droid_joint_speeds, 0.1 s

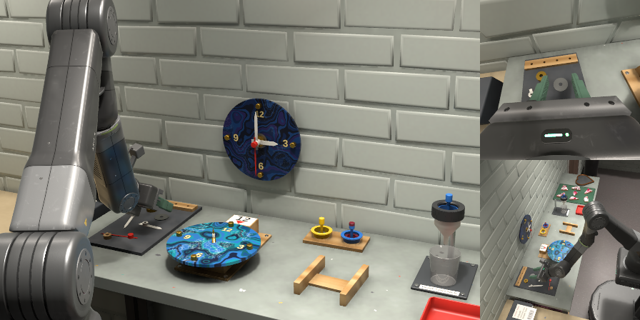R joints -24 57 96 -136 33 -23, 671 234 44, 81 -5 -58, -6 -100 0, 46. Torso joints 482. Base. Camera -513 -598 649, 84 44 -33, 45 -89 -4

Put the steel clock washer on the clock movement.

[0.01, 0.12, -0.06, -0.08, 0.04, 0.08, 0.58, 0.000, 0.000, 0.000, 0.00]
